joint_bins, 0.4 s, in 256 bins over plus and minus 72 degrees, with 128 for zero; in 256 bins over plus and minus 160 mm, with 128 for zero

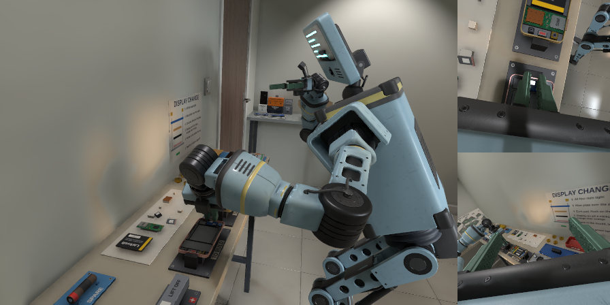R joints 91 23 -21 139 -118 75 36, 416 -36 369, 50 86 -7, 85 -51 -11, 110. L joints -18 73 58 100 -73 93 -73, 356 537 52, 14 -45 -88, -95 -30 0, 12. Torso joints 371. Base. Camera -43 1112 459, 50 -81 -30, -85 -53 4

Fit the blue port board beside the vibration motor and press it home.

128 128 128 128 128 128 128 255 128 127 129 129 128 128 128 27 128 128 128 128
